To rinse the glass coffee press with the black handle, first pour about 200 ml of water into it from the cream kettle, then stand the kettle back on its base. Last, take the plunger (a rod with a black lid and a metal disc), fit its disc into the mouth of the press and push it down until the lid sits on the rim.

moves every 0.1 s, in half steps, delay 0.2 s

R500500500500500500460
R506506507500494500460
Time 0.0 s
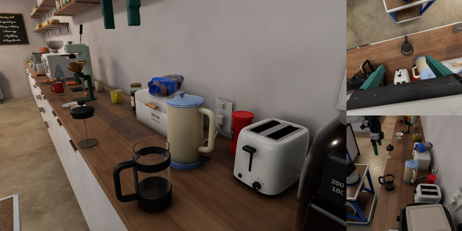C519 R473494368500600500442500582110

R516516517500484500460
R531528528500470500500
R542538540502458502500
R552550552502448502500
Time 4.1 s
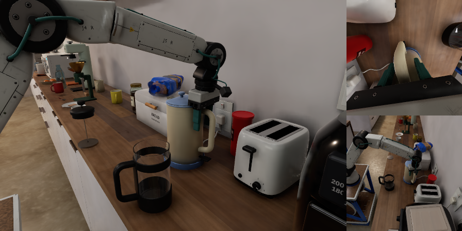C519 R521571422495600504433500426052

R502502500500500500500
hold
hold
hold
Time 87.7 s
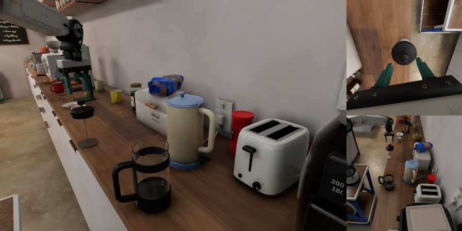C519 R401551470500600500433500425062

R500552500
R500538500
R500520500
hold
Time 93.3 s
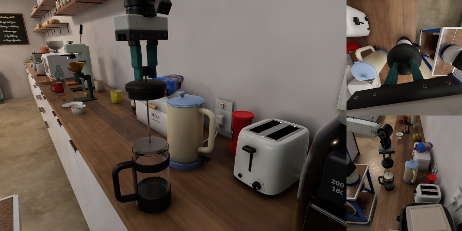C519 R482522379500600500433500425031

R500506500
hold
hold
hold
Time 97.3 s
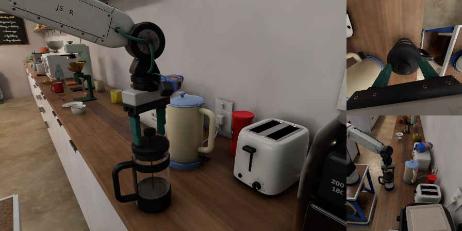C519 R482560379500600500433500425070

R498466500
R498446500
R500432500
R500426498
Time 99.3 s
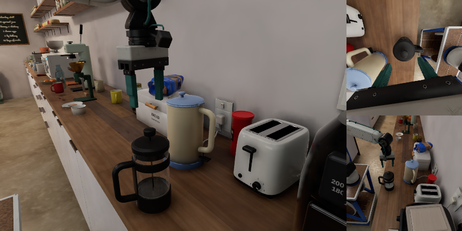C519 R482536378500600500433500425070

hold
hold
hold
hold
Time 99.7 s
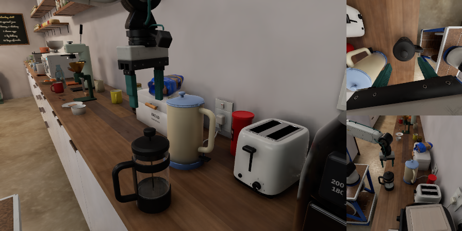C519 R482536378500600500433500425070

hold
hold
hold
hold
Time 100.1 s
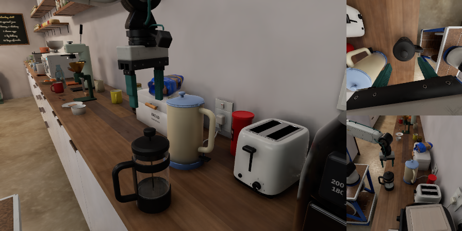C519 R482536378500600500433500425070

done
